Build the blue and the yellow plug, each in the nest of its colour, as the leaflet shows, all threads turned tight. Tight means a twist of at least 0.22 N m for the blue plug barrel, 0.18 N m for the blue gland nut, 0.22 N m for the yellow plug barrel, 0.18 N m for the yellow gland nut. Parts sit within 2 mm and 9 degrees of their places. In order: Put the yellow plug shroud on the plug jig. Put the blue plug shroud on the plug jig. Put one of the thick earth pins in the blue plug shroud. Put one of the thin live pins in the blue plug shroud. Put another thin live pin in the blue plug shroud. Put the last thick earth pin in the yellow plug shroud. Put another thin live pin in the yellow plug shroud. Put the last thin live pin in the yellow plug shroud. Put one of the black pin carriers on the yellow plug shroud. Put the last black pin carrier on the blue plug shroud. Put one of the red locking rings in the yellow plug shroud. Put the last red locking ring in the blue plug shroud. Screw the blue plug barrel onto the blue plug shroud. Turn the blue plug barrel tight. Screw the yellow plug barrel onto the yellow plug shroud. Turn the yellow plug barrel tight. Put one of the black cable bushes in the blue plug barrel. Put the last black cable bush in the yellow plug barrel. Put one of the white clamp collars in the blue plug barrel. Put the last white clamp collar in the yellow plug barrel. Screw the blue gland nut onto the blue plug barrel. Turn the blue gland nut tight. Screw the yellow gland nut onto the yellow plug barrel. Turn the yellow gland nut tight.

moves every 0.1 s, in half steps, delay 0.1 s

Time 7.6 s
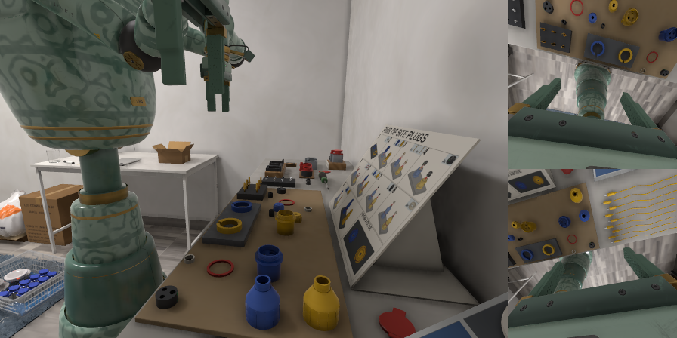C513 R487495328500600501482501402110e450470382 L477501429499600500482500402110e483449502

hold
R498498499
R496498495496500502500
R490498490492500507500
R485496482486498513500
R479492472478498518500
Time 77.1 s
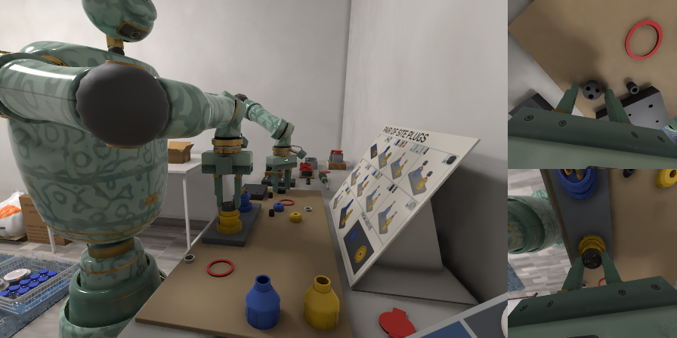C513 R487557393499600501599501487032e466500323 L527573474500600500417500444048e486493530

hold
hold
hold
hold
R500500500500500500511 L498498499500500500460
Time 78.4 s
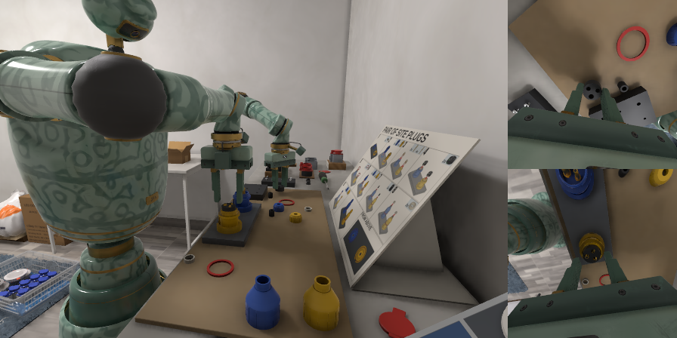C513 R487552392500600501598500481043e466496322 L524568470500600500421500439032e487490529

R497480429500592500500 L442414416500464500500
R497508420500606500516e450486442 L438426412500462500500
R496534417500610500500 L438452412499460502500
R495560419501608503505 L439474413499460502500
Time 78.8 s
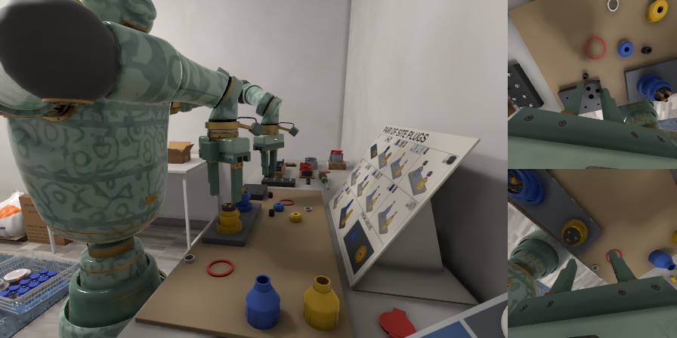C513 R486547378500600501567500426059e457488311 L513551453500600500439500421032e491479521

R498582423500604500500 L439490413499460502500
R497584436500588500500 L438498414499462502500
R496562454500562500500 L444502420500464500500
R499536474500536500500 L454508435500472500500
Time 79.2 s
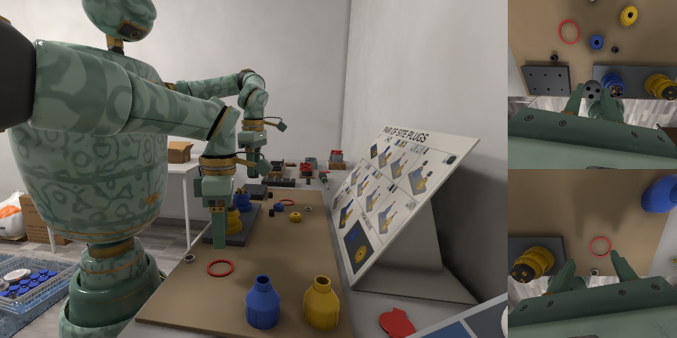C513 R486563362500600501498501400064e447494302 L500548434500600501465500406032e496471504

R499512490 L471514458497482501500
R498502499498502499503 L485514478497490501500
L493508492
R499498502
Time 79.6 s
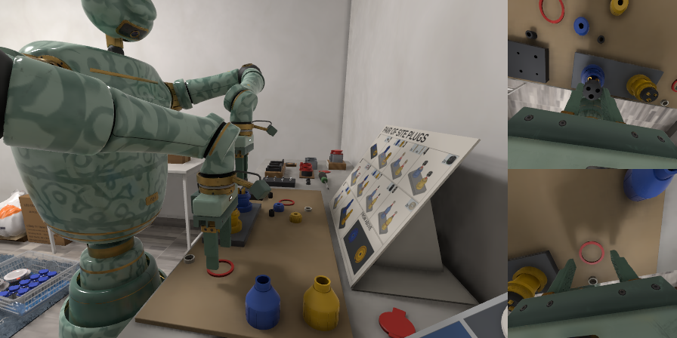C513 R486568358500600501481501402067e444496300 L493550424499600500480500402032e498470492

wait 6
L499500502
hold
L499500502
L499498502500498500500
hold
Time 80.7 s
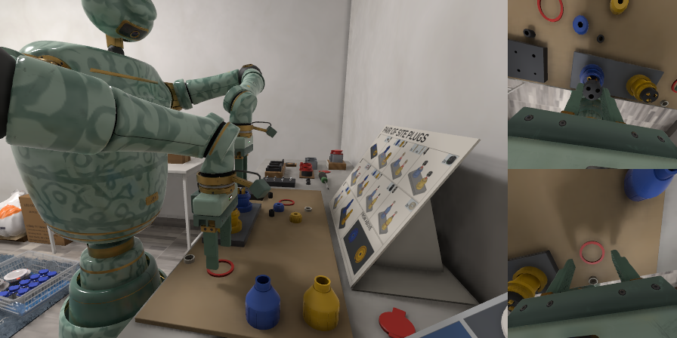C513 R486568358500600501482501402067e445496300 L492551424499600500480500402032e499470492

R500502500 L500500500
R499520502 L500506500
R499536502 L499510502
R499530502 L497512501
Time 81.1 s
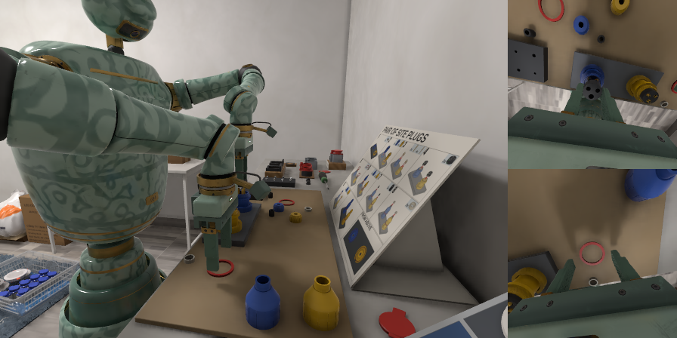C513 R486570358500600501482501402067e445497301 L493551424499600500481500402032e499471492

R500518500 L498514499
L500518500
L499520502
L497518501
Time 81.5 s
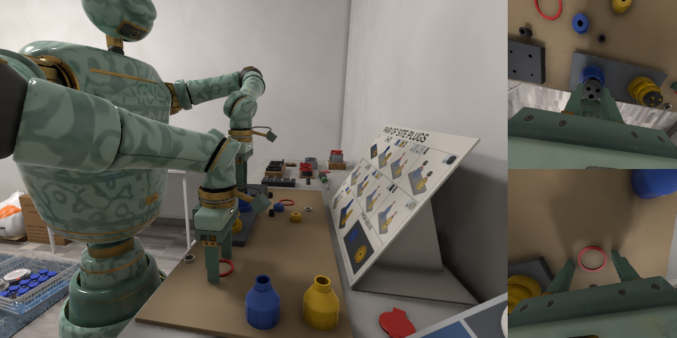C513 R486574358500600501482501402067e445500301 L492555424499600500481500402032e499473492

L498514499
L500508500
hold
hold
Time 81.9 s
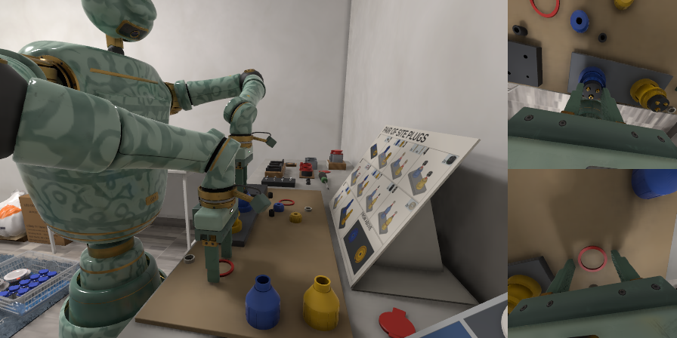C513 R486574358500600501482501402067e445500301 L492558424499600500481500402032e500475491

R497500501500500500460 L499500502500500500511
R497500501500500500460
R500500500500500500460
R500498500500500500490
